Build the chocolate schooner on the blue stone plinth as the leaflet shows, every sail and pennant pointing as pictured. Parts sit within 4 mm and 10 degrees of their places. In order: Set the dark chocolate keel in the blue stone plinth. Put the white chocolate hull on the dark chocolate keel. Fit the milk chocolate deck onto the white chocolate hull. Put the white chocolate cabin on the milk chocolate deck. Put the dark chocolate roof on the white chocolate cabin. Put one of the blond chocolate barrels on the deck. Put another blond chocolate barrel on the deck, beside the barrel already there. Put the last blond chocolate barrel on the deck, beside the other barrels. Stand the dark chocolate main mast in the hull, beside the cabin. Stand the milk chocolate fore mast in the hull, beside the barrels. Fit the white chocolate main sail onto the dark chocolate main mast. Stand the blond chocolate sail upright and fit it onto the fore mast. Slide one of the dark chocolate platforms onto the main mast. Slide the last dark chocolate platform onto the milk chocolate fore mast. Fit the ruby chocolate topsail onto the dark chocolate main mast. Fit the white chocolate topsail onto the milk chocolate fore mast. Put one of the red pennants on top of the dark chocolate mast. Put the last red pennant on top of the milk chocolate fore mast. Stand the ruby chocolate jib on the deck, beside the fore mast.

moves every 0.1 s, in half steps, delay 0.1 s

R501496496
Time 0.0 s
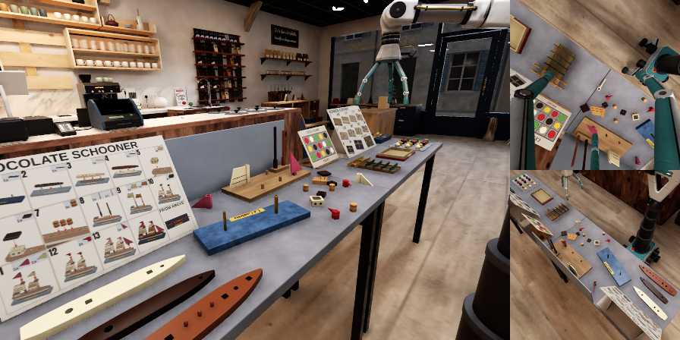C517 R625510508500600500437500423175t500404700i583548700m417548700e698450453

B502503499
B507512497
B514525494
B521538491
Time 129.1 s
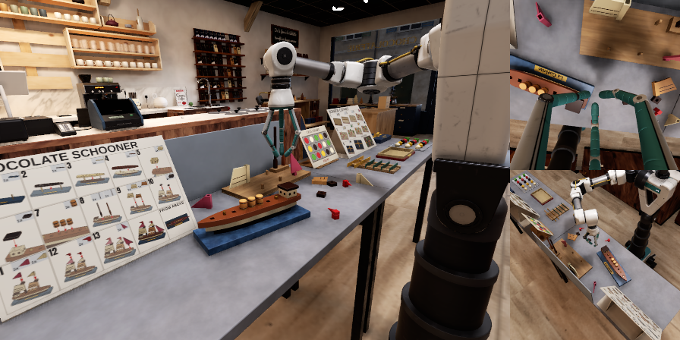C517 R521544465501600500594499534023t500481699i515509699m485509699e605486487

R502462631502560501500
R502462631502562501500
R502462631502564501500
R502462631502564501500
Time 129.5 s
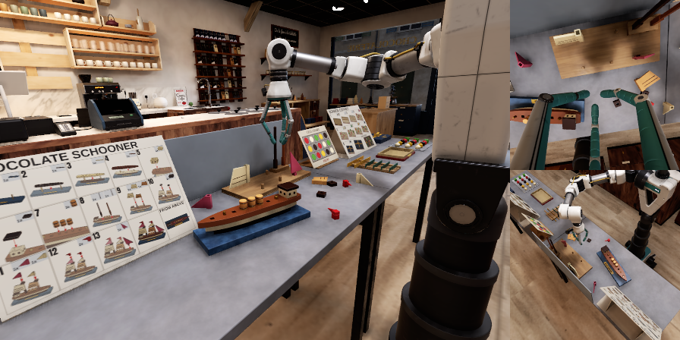C517 R521538488501600500600499500025t500481700i516510699m483510700e608482488

R504462633502564501500
R502462631502562501500
R502462631503560499500
R503462627503556499500
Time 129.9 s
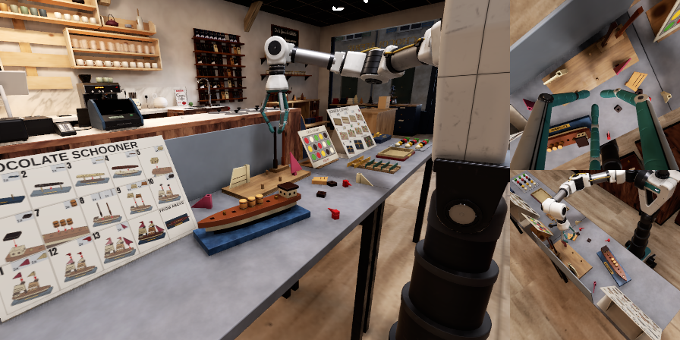C517 R522532511500600499593499463025t500481700i516510699m483510700e605477488

R502464617503548499500
R502468603502538501500
R503476582504528500500
R502486560504520500500
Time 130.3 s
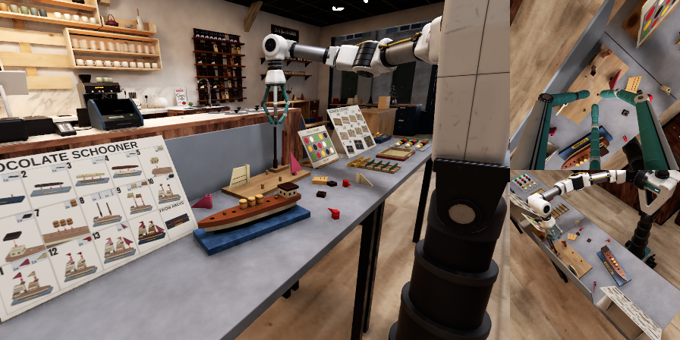C517 R522526531500600499579499439025t500481700i516510699m483510700e597470487

R502500539503516499500
R501510524502512501500
R500518512
R501520503503504499500
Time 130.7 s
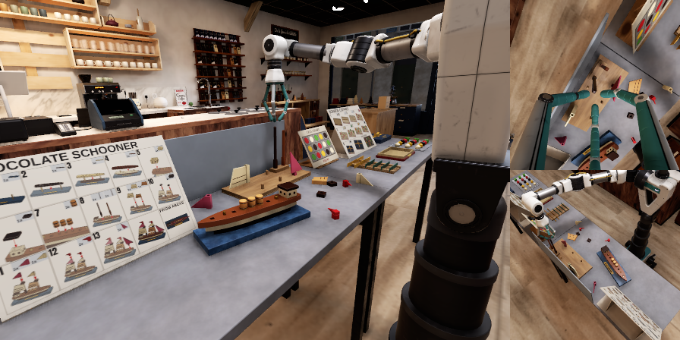C517 R522527539500600499572499431025t500481700i516510699m483510700e593469486

hold
R500504496
hold
R500498496
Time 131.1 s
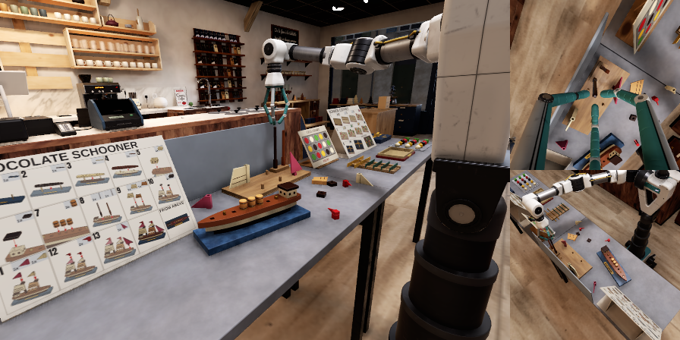C517 R522529539500600500572500431025t500481700i516510699m483510700e593470486

hold
R500500496
R500508493499502502500
R500520488
R500534488501502503500
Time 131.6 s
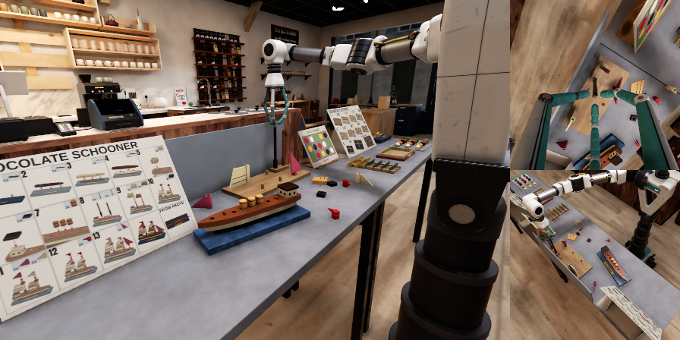C517 R522531539500600500571500430025t500481700i516510699m483510700e594471487

R501544491502502501500
R500542496
R500532496
R500518496
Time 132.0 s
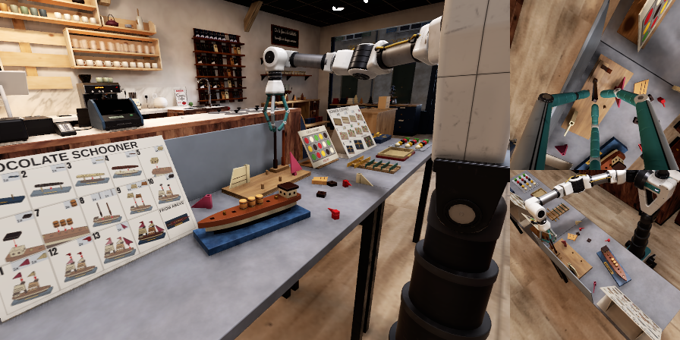C517 R522538538500600500571501429025t500481700i516510699m483510700e596475487

hold
hold
hold
Rt500503500i499499501m503498500
Rt500506500i497498501m505497500
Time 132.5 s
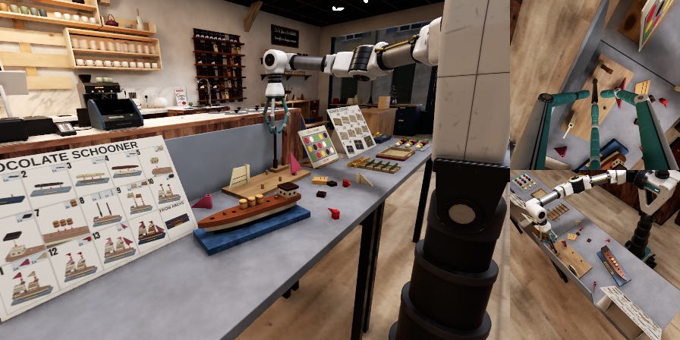C517 R522539538499600500571501429024t500482700i516510699m484509700e596476487

Ri496497500
Rt500506500i495497500m505497500
Rt500506500i495497500m505497500
Rt500506500i495497500m505497500
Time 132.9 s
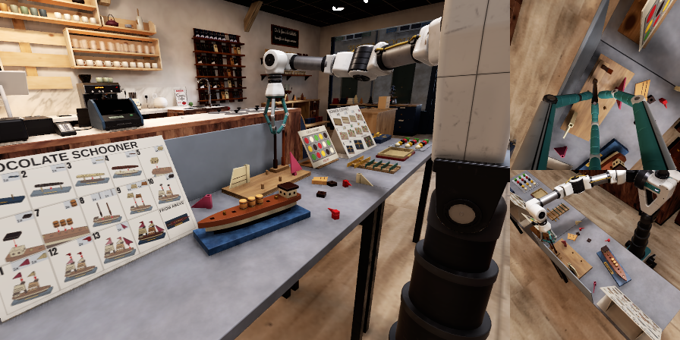C517 R522539538499600500571501429010t500490700i511506700m490506700e596476487

Rt500506500i495497500m505497500
Rt500504499i495497498m505497498
Rt500507496i489494495m510494495
Rt500510495i484491492m515491492
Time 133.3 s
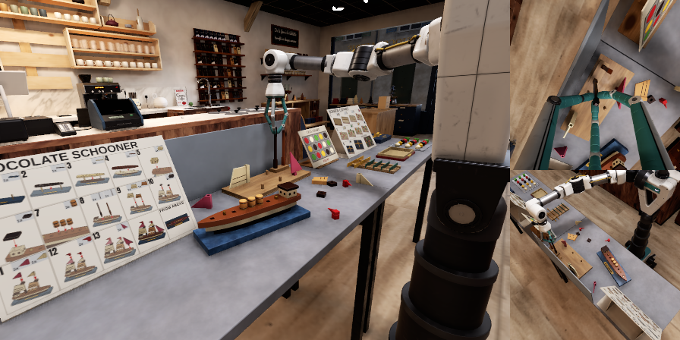C517 R522539538499600500571501429006t500493700i509505700m491504700e596476487

R500494496i485492493m515492493
R500482496m515494494
R500468496i486493494
R499454497
